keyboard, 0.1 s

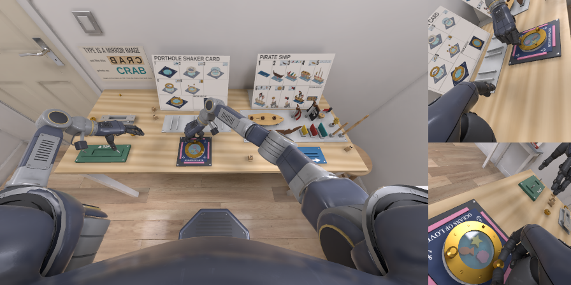R -102 641 405, 0 100 0, -96 0 -26, 2, tips 18 34 106, 18 58 107, 7 44 65, -10 42 58, -21 41 53. L -400 554 346, 0 100 -1, -79 0 -62, 96, tips 15 7 124, 23 -123 116, 4 -123 122, -9 -37 59, -21 -38 54. Base. Head 0 58. Camera 666, 0 85 53, 100 0 0

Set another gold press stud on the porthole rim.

R> a1 f1 w1 x2 L> x1
